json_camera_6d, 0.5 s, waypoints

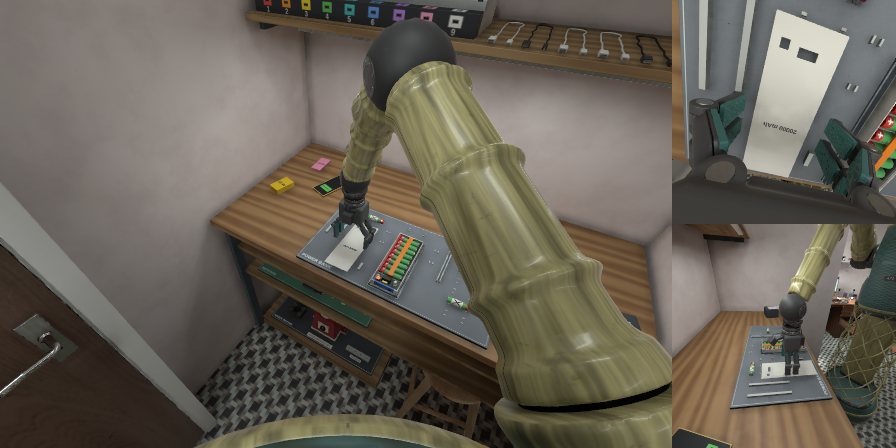R 56 44 1032, 1 75 66, 86 33 -39, 97. Base. Camera 797, 0 -72 -69
{"arm": {"position": [0.056, 0.044, 1.032], "rotation": [0.516, -0.570, 0.640, 0.857, 0.332, -0.395], "gripper": 0.097}, "base": [0.000, 0.000, 0.000]}

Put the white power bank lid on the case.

{"arm": {"position": [0.057, 0.064, 1.051], "rotation": [0.523, -0.571, 0.633, 0.852, 0.340, -0.398], "gripper": 0.097}, "base": [0.000, 0.000, 0.000]}
